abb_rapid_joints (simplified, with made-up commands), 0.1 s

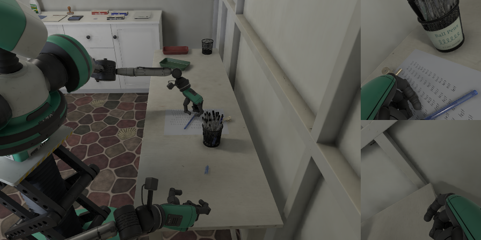R joints 51 39 -53 94 75 -32 63, 583 -6 897, -6 91 -40, 98 -2 -20, 32, tips 16 15 108, 16 80 109, 6 44 74, -9 40 66, -21 39 59. L joints -13 56 26 85 82 -59 -30, 419 549 770, -2 -13 -99, -99 10 1, 6, tips 18 -32 107, 18 -63 108, 7 -43 74, -10 -40 66, -22 -40 58. Torso joints 226. Camera 724 -475 1522, -27 76 -59, 94 33 -1
T_ROB_R: MoveAbsJ [50.6,39.1,-53.0,93.9,74.6,-32.1,63.0], v10, fine, tool0;
T_ROB_R: g_MoveTo 31.9;
T_ROB_R: Set_thumb [15.7,14.7,108.3];
T_ROB_R: Set_index [15.8,79.7,109.1];
T_ROB_R: Set_middle [6.4,43.6,74.0];
T_ROB_R: Set_ring [-9.5,40.4,65.7];
T_ROB_R: Set_little [-21.1,38.9,59.3];
T_ROB_L: MoveAbsJ [-13.1,55.5,26.4,84.8,82.2,-58.6,-29.6], v10, fine, tool0;
T_ROB_L: g_MoveTo 6.5;
T_ROB_L: Set_thumb [17.6,-31.5,106.6];
T_ROB_L: Set_index [17.9,-62.6,107.8];
T_ROB_L: Set_middle [6.6,-43.4,73.6];
T_ROB_L: Set_ring [-9.7,-40.3,66.1];
T_ROB_L: Set_little [-21.6,-39.6,58.0];
Set_torso [226.0];

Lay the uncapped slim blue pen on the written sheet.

T_ROB_R: g_MoveTo 32.5;
T_ROB_R: Set_thumb [15.6,14.7,108.2];
T_ROB_R: Set_index [15.7,79.8,109.2];
T_ROB_R: Set_middle [6.4,44.0,74.2];
T_ROB_R: Set_ring [-9.5,40.6,65.8];
T_ROB_R: Set_little [-20.8,38.9,59.3];
T_ROB_L: MoveAbsJ [-13.2,55.7,26.6,85.0,82.2,-58.8,-29.4], v10, fine, tool0;
T_ROB_L: g_MoveTo 8.4;
T_ROB_L: Set_thumb [17.1,-28.5,107.1];
T_ROB_L: Set_index [17.4,-65.0,107.8];
T_ROB_L: Set_middle [6.5,-43.5,73.8];
T_ROB_L: Set_ring [-9.7,-40.3,66.2];
T_ROB_L: Set_little [-21.5,-39.7,58.8];
